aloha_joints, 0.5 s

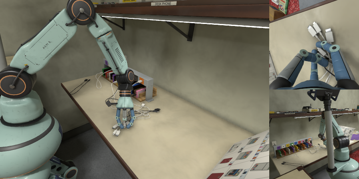R joints 17 36 114 139 -44 146, 331 -238 18, -32 -41 -85, 53 67 -52, 25, tips 0 29 103, 13 7 147, -15 9 145. Torso joints 287. Base. Camera 1 -731 536, 55 69 -46, 79 -62 1
[0.299, 0.627, 1.985, 2.420, -0.766, 2.556, 0.17, 0.000, 0.029, 0.103, 0.013, 0.007, 0.147, -0.015, 0.009, 0.145, 0.287, 0.000, 0.000, 0.000]

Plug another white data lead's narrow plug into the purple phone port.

[0.295, 0.630, 1.981, 2.425, -0.765, 2.555, 0.25, 0.000, 0.030, 0.103, 0.017, 0.017, 0.149, -0.018, 0.017, 0.148, 0.287, 0.000, 0.000, 0.000]
